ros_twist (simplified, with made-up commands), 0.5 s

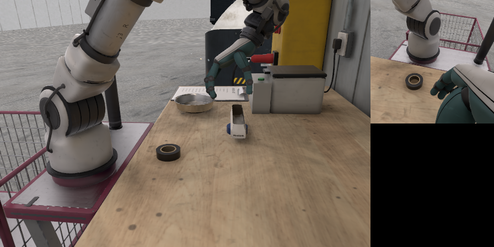R 646 9 148, 8 -44 -90, -99 9 -13, 78, tips 15 0 124, 21 92 126, 4 94 125, -12 94 122. Camera 638 -708 341, -14 92 -37, 99 14 -4

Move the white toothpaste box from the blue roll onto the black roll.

twist: {linear: {x: 0.013, y: 0.105, z: -0.054}, angular: {x: 0.52, y: -0.01, z: 0.25}}
gripper: {position: 0.050}
thumb: {thumb_x: 0.001, thumb_y: 0.022, thumb_z: 0.001}
index: {index_x: 0.000, index_y: -0.010, index_z: 0.000}
middle: {middle_x: 0.000, middle_y: -0.008, middle_z: 0.000}
ring: {ring_x: 0.000, ring_y: -0.003, ring_z: 0.000}
